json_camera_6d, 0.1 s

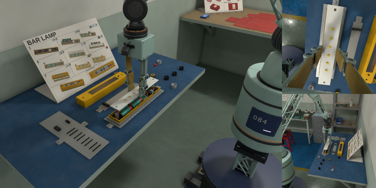R -20 -25 966, 0 82 57, -80 -34 49, 47. Base. Camera 1408, 0 -82 -58
{"arm": {"position": [-0.020, -0.025, 0.966], "rotation": [-0.597, 0.460, -0.658, -0.802, -0.341, 0.490], "gripper": 0.047}, "base": [0.000, 0.000, 0.000]}

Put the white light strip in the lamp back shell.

{"arm": {"position": [-0.020, -0.021, 0.969], "rotation": [-0.596, 0.456, -0.661, -0.803, -0.347, 0.485], "gripper": 0.036}, "base": [0.000, 0.000, 0.000]}
